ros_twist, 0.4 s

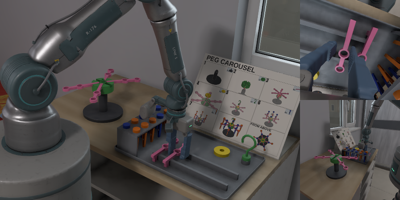R 425 -270 33, -1 1 -100, 22 98 1, 37. Base. Camera -744 -704 835, 82 37 -44, 43 -90 3

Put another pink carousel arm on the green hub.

twist: {linear: {x: 0.000, y: 0.000, z: -0.001}, angular: {x: -0.01, y: 0.00, z: 0.00}}
gripper: {position: 0.020}
cmd_vel: {linear: {x: 0.000, y: 0.000}, angular: {z: 0.000}}
